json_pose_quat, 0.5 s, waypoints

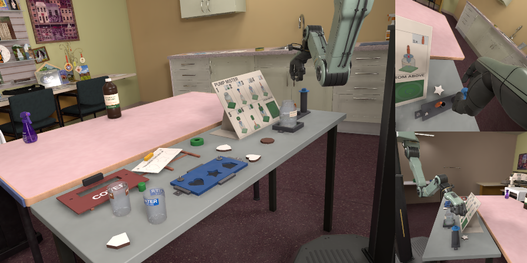R 96 -645 183, 5 2 -100, 11 -99 -2, 18, tips 22 31 128, 23 82 130, 8 52 90, -13 48 80. Base. Camera 480 940 458, 9 -95 -31, -99 -6 -9
{"arm": {"position": [0.096, -0.645, 0.183], "rotation": [0.010, -0.998, -0.057, -0.025], "gripper": 0.018, "thumb": [0.022, 0.031, 0.128], "index": [0.023, 0.082, 0.130], "middle": [0.008, 0.052, 0.090], "ring": [-0.013, 0.048, 0.080]}, "base": [0.000, 0.000, 0.000]}

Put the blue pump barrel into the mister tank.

{"arm": {"position": [0.042, -0.684, 0.155], "rotation": [0.000, -0.999, -0.044, -0.001], "thumb": [0.022, 0.030, 0.128], "ring": [-0.013, 0.049, 0.080]}}
